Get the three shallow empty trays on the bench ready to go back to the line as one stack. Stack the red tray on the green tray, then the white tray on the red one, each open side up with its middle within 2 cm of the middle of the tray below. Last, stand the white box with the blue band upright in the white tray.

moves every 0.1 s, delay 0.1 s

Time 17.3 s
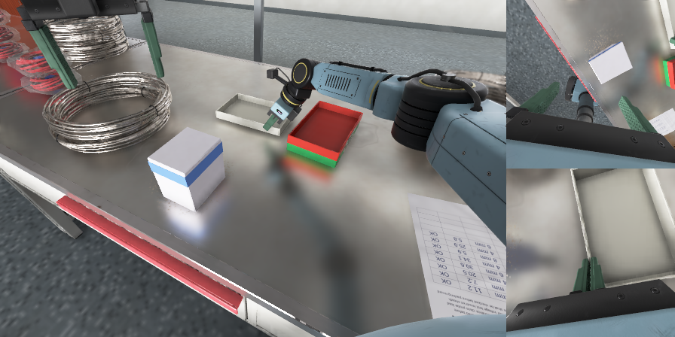C545 R508606405456587522545500589003e568544328 L448539334500600500595500531110e408497273

R503452499500507501500
R505456498500511500500
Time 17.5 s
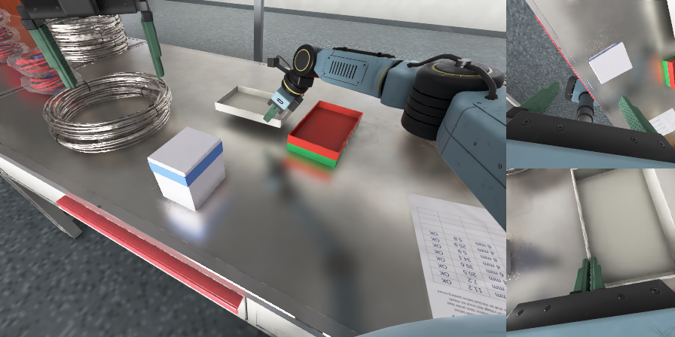C545 R509597405456587524548500588003e571538327 L448539334500600500595500531110e408497273

R506470497500515500500
R507483498501517501500
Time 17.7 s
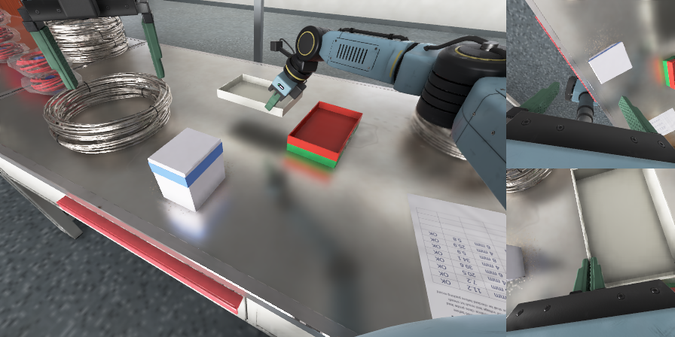C545 R510588405459587528556500583003e575534327 L448539334500600500595500531110e408497273

R508493498501518501500
R508498497500518500500
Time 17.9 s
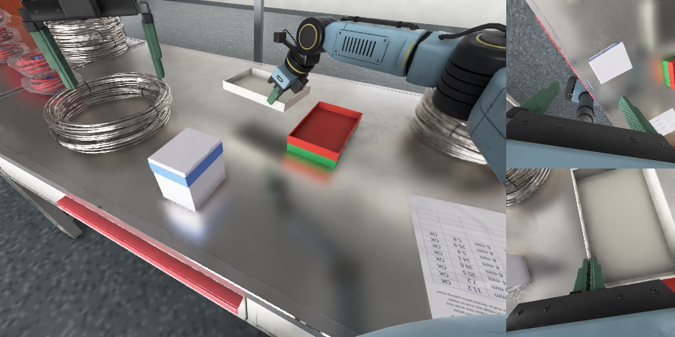C545 R511586404462587532564500576003e577533326 L448539334500600500595500531110e408497273

R507499497500517500500e507489497
R507500497501517500500
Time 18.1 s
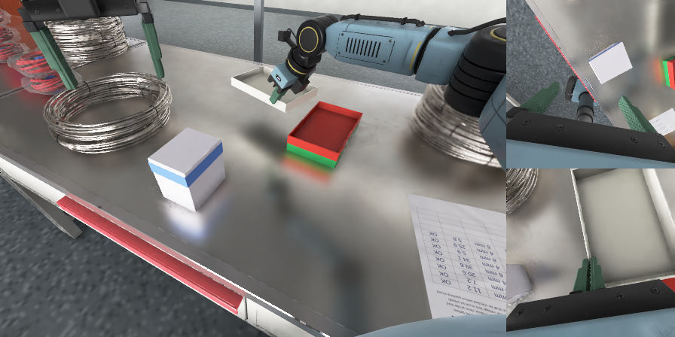C545 R513586404467587537575500567003e579531326 L448539334500600500595500531110e408497273

R508499498501518500500
R508499497500518501500
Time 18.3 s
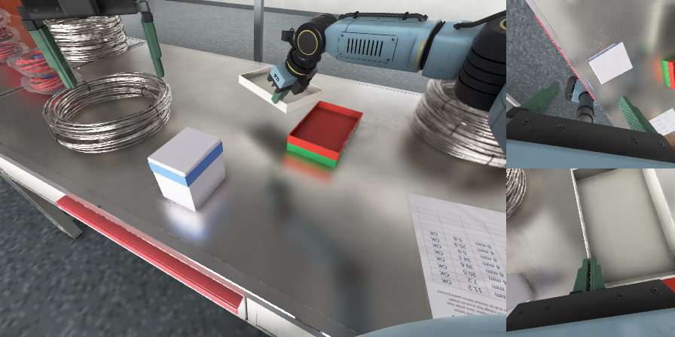C545 R514585403472586542583500556003e580528325 L448539334500600500595500531110e408497273

R508500497500517500500
R508500497500517500500
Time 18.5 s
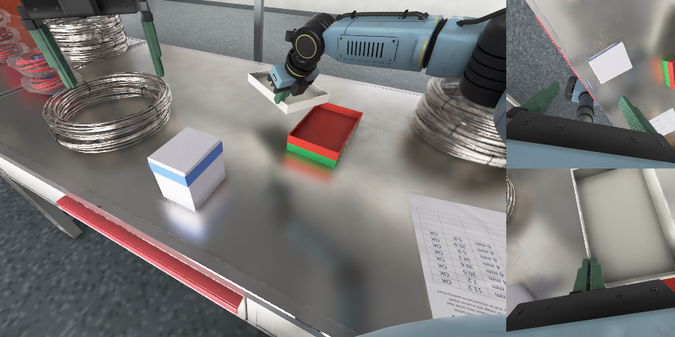C545 R517585402479586546591500541003e581527325 L448539334500600500595500531110e408497273

R508500496500518500500
R508500496501518500500
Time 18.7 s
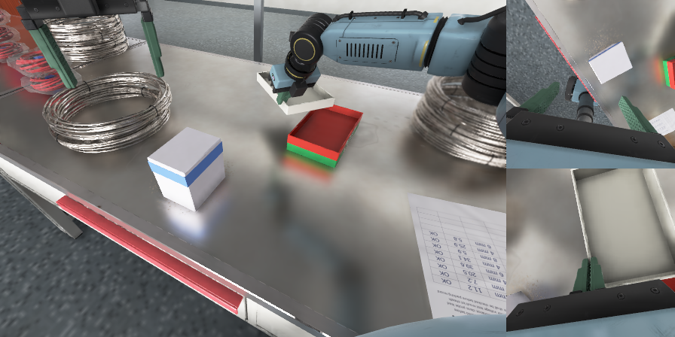C545 R518585402485587548596500529003e581526325 L448539334500600500595500531110e408497273

R508499496501518500500e496494501
R508499496500518500500e494492501
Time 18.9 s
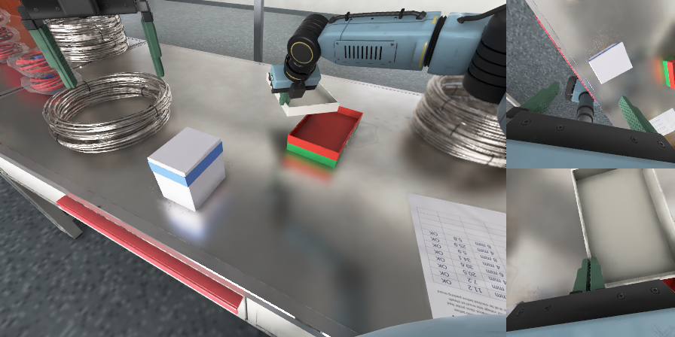C545 R520585401491586549598500518003e581526325 L448539334500600500595500531110e408497273

R508499496500518500500
R508500495501517499500
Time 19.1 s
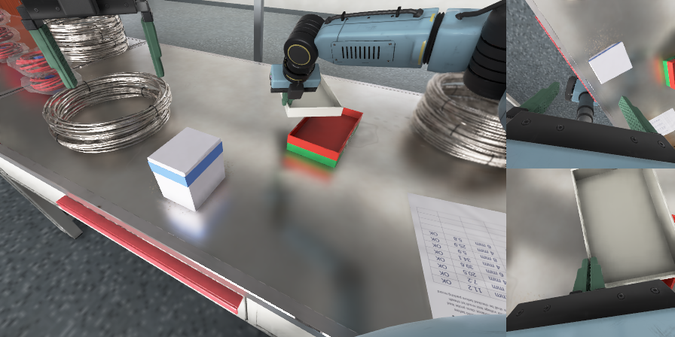C545 R522585400499587550600500501003e579523325 L448539334500600500595500531110e408497273

R508499495501517499500
R508500495500518500500
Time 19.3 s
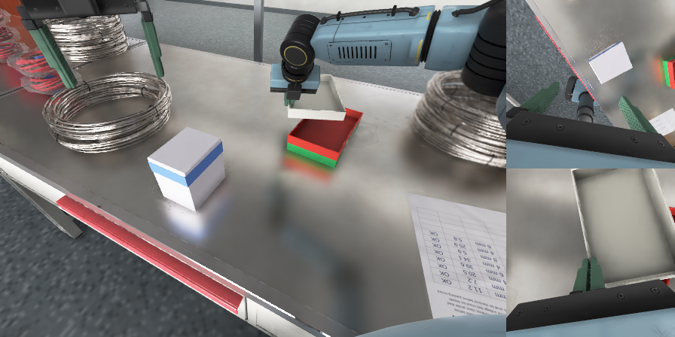C545 R524585399506586550599500488003e578523325 L448539334500600500595500531110e408497273

R508500496500518500500
R507502495500517500500
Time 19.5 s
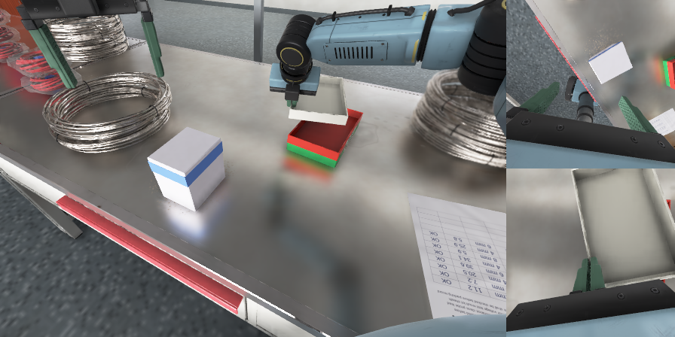C545 R525585398511586549597500477003e577523325 L448539334500600500595500531110e408497273

R507503495500516500500
R506505496500514499500
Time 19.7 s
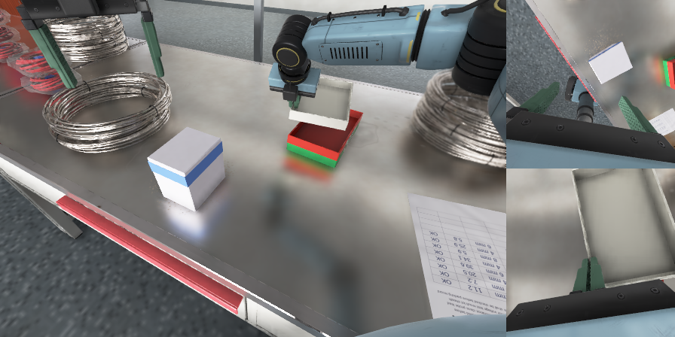C545 R527586397519587546592501462003e575523326 L448539334500600500595500531110e408497273

R505508497500511499500
R504511497500508499500
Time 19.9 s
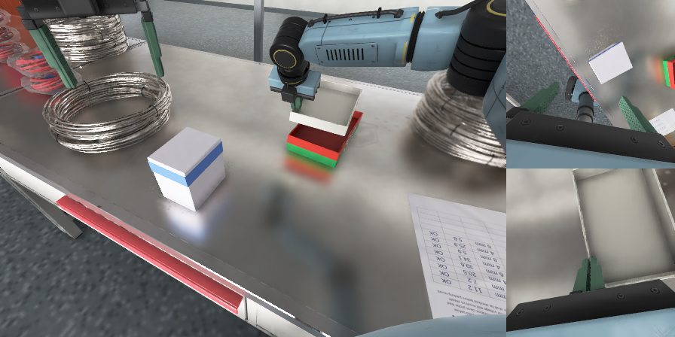C545 R528587396524587544588500452003e573524327 L448539334500600500595500531110e408497273

R503511498500505499500e496503501
R501507500e496501501
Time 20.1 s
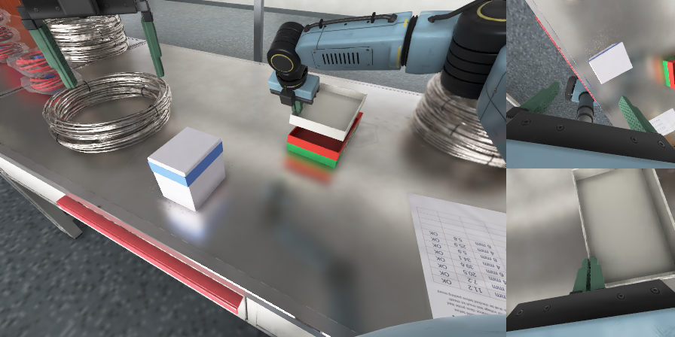C545 R529590395526587542585500448003e572525327 L448539334500600500595500531110e408497273

R500503500e499500500
Re499498500
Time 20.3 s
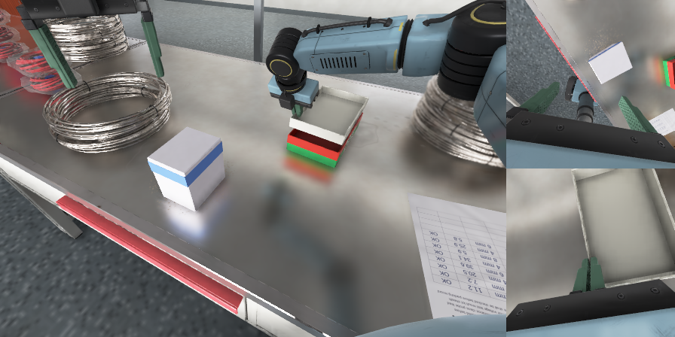C545 R529591396527587542585500447003e572525327 L448539334500600500595500531110e408497273

R500500500
hold
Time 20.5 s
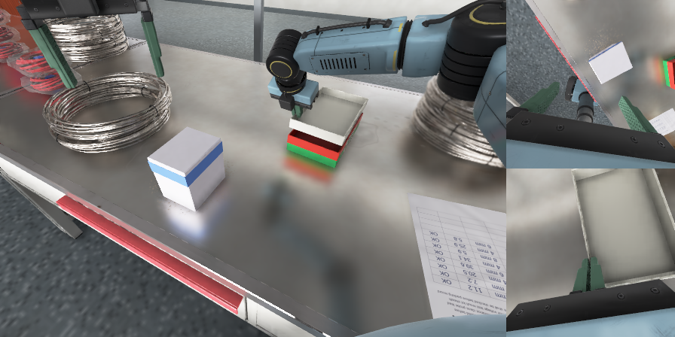C545 R530591395527587542585500447003e572525327 L448539334500600500595500531110e408497273

hold
hold
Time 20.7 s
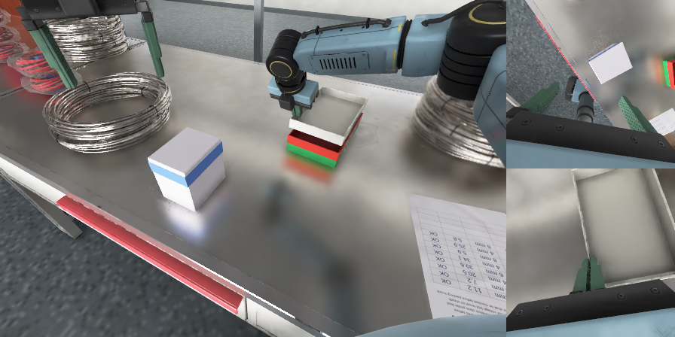C545 R529591396527587542585500447003e572525327 L448539334500600500595500531110e408497273

R500501499
R500503499
R499506499
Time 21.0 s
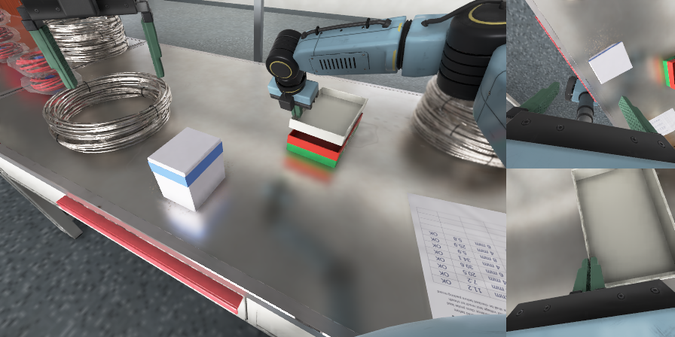C545 R529592395527587542585500447003e572525327 L448539334500600500595500531110e408497273

R499508498
R499509498
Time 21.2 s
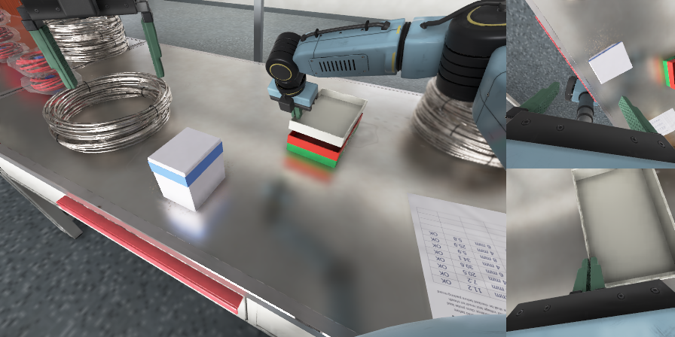C545 R529593395527587542585500447003e572526327 L448539334500600500595500531110e408497273

R500509499
R500507500
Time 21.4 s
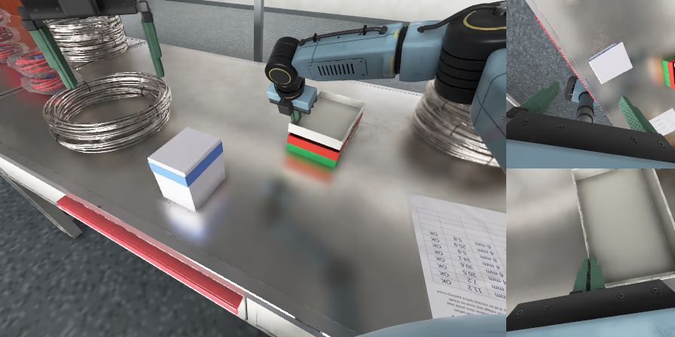C545 R529595395527587542585500447003e572527327 L448539334500600500595500531110e408497273

R500504501
R500502500
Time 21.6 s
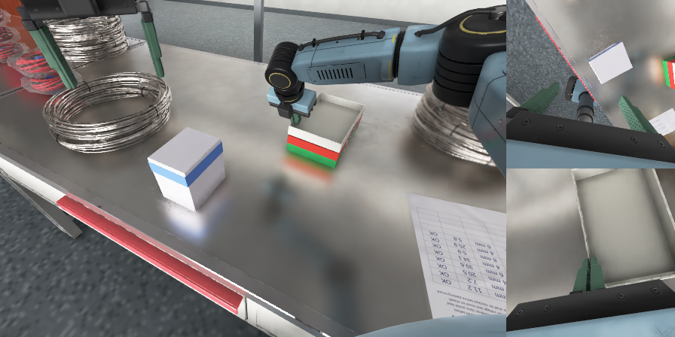C545 R529597395527587542585500447003e571528327 L448539334500600500595500531110e408497273

R500502500500500500527
hold
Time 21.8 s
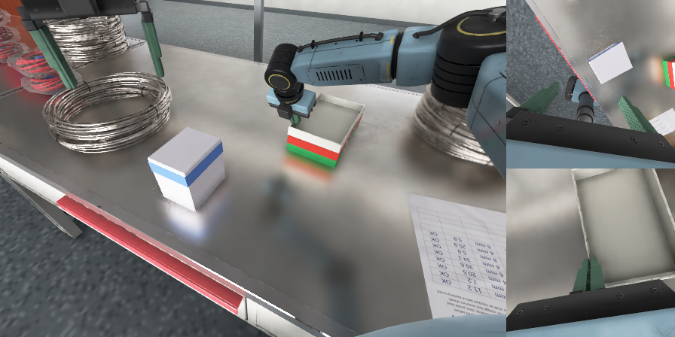C545 R529597395527586542585499447003e571528327 L448539334500600500595500531110e408497273

hold
hold
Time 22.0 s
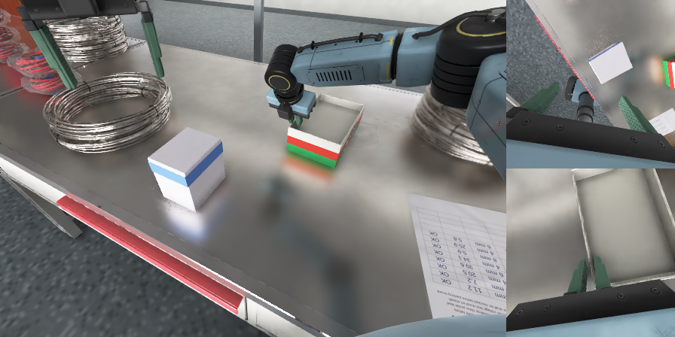C545 R529598395527586542585500447021e571528327 L448539334500600500595500531110e408497273

hold
hold
R500495500 L498498496
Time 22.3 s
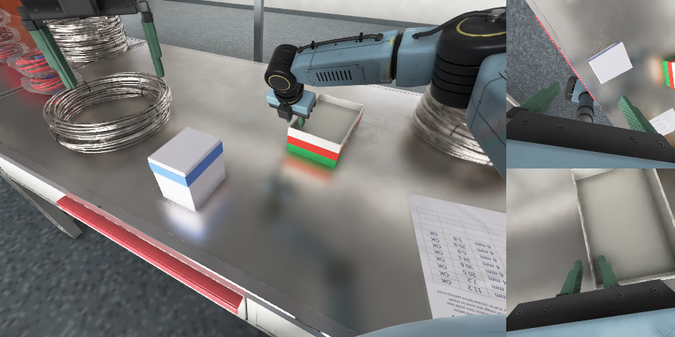C545 R529598395527587542585500447030e571528327 L448539334500600500595500531110e408497273

R500487499 L495496490
R498475498 L490493482
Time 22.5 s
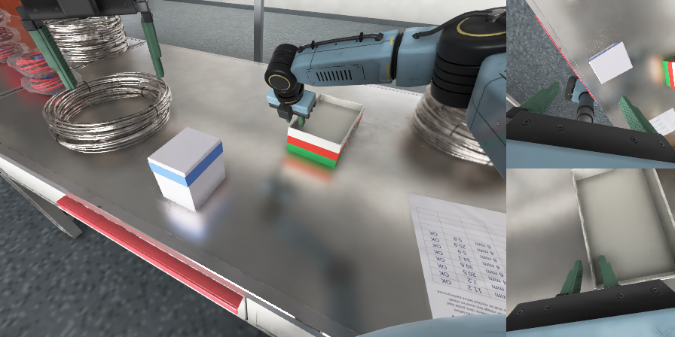C545 R529596395527587542585500447030e572527327 L447539333500600500595500531110e406497272

R494466496 L486489474
R481465488498499502500 L483486467
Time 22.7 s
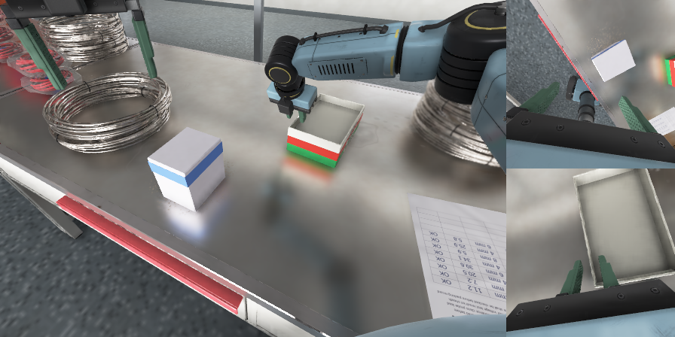C545 R528590394527587542585500447030e572524327 L445537329500600500595500531110e401495268

R468468480496498503511e487480499 L480485462
R460475475495499503500 L480485463
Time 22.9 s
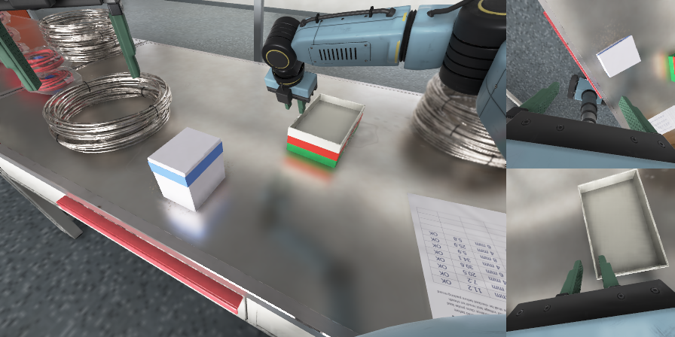C545 R523582391524588541585500448032e570520326 L441534321500600500595500531110e395494262

R458482472494499503513 L482486466
R456487471494499503500 L485489472
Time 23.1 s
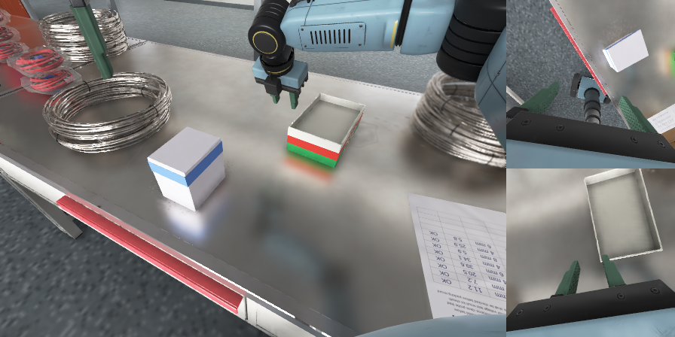C545 R514577385522590538586500448048e565517327 L437530313500600501595500531110e390493256

R455488471494498503511 L489491478
R454489471494498504500e471493500 L491493484
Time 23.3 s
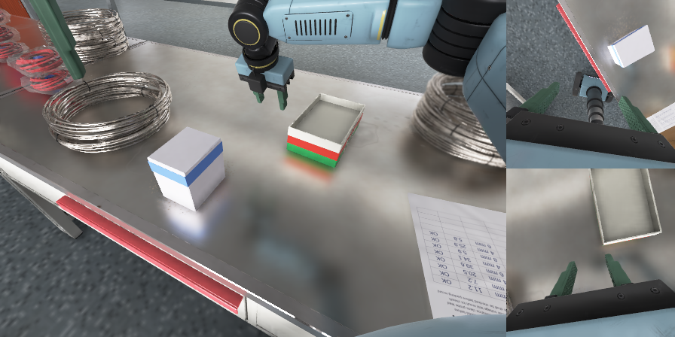C545 R505574379520592534586500449060e559516327 L434528307500600500595500531110e387493252

R455490471494499504512e471492498 L494495489
R456490471494499503500 L497498494
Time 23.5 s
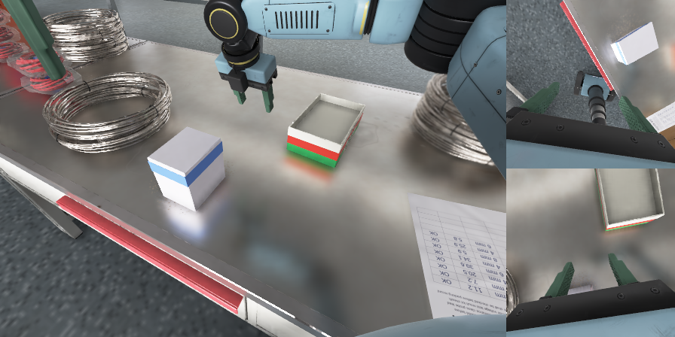C545 R495572372517594530587500451071e553515326 L432527304500600500595500531110e386493250

R455491471494498503511 L499499497
R456493472494498503500
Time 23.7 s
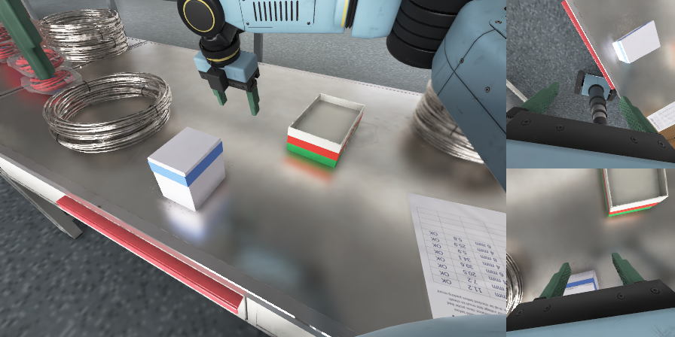C545 R485570366515596526587500451083e546514326 L432526303500600500595500531110e386493249

R458496472494499504511
R462502475495499503500e472502494
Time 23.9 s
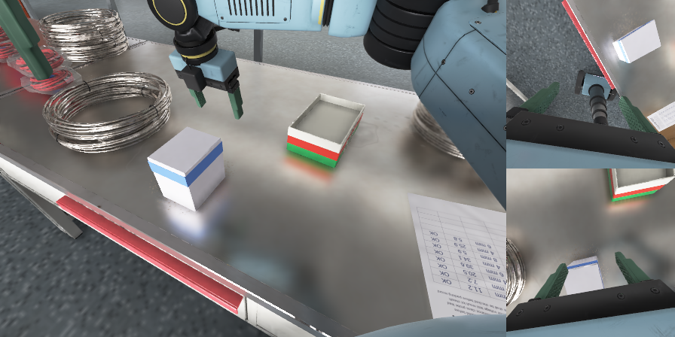C545 R476568359512597521588499453094e539515325 L432526303500600500595500531110e386493249

R467507479496499502511e474504494
R476513484497499502500e482508497
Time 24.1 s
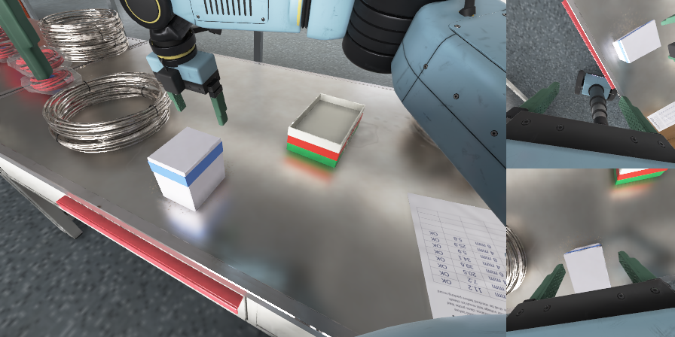C545 R469569355510598519588500453098e536515324 L432526303500600500595500531110e386493249

R485516490e490510499
R493515496499500501500e495508500
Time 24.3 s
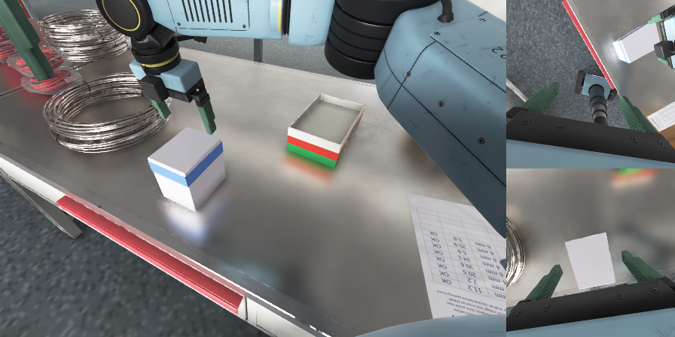C545 R463572351509598516589500454109e530518323 L432526303500600500595500531110e386493249

R497511499e498504500
R499506500
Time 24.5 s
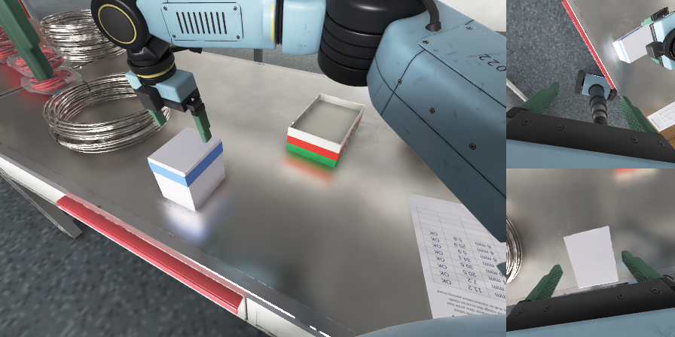C545 R462575350508598515588500453109e530519323 L432526303500600500595500531110e386493249

R500503500 L500500500
hold
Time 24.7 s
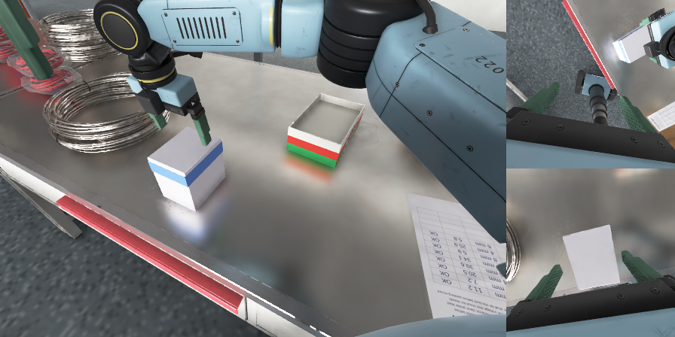C545 R462576350508598515588500453109e530519323 L432526303500600500595500531110e386493249

hold
hold
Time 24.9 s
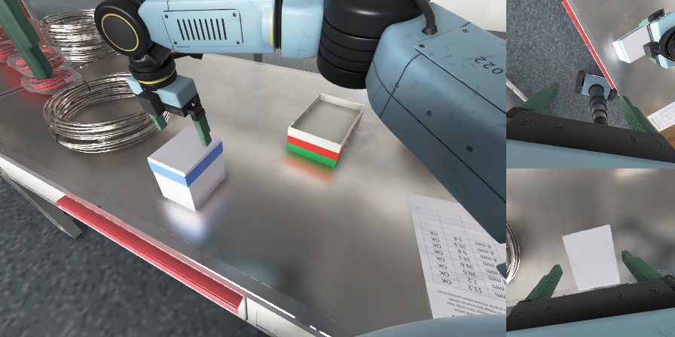C545 R462577350508598515588500453109e530519323 L432526303500600500595500531110e386493249

R500501500
R500502499
R500505499500499500500
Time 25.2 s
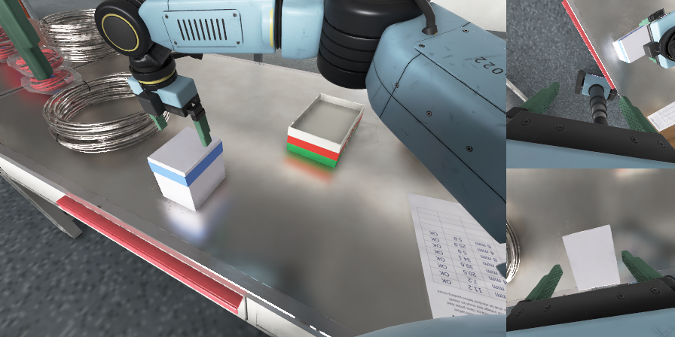C545 R462577350508598515588500453109e530519323 L432526303500600500595500531110e386493249

R500509499
R501514500
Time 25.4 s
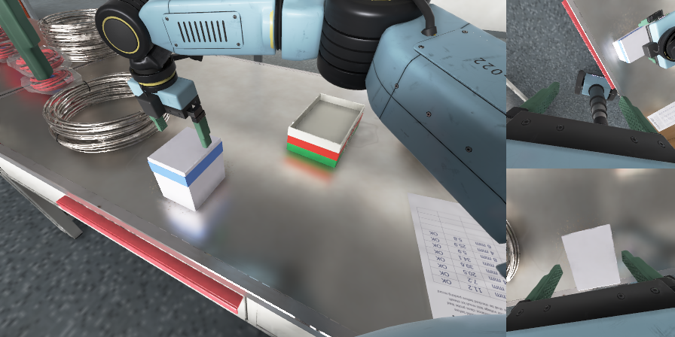C545 R462578350508598515589500454109e530520323 L432526303500600500595500531110e386493249

R501519500
R500521499
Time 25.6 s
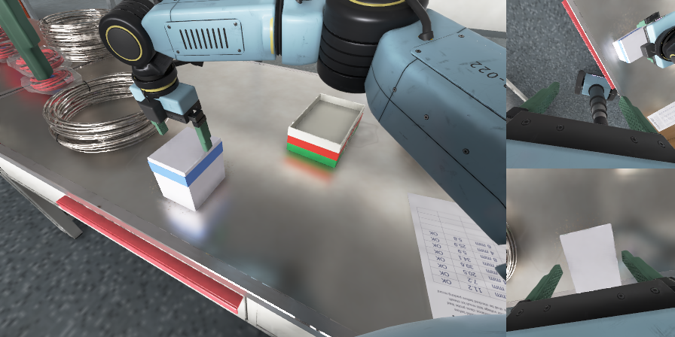C545 R462582350508598515589500454109e530522324 L432526303500600500595500531110e386493249

R499521500
R500520500
